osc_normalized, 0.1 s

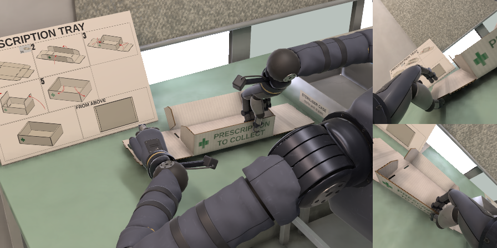R 517 -29 58, -11 1 -99, 98 -14 -11, 0, tips 15 39 123, 23 52 124, 6 53 123, -10 43 56, -22 42 51. L 591 228 38, 66 -14 -74, -72 16 -67, 52, tips 15 -13 125, 23 -80 126, 7 -80 125, -10 -40 66, -21 -39 60. Base. Camera -473 782 882, 72 -44 -54, -53 -84 -1

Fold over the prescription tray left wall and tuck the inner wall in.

[-0.013, 0.001, -0.031, -0.006, -0.051, 0.000, 1.00, 0.000, 0.000, 0.000, 0.000, 0.000, 0.000, 0.000, 0.000, 0.000, 0.000, 0.000, 0.000, 0.000, 0.000, 0.000, 0.001, -0.001, 0.003, 0.000, 0.000, 0.000, -0.08, -0.007, 0.000, 0.000, 0.000, 0.000, 0.000, 0.000, 0.000, 0.000, 0.000, 0.000, 0.000, 0.000, 0.000, 0.000, 0.000, 0.000, 0.000]
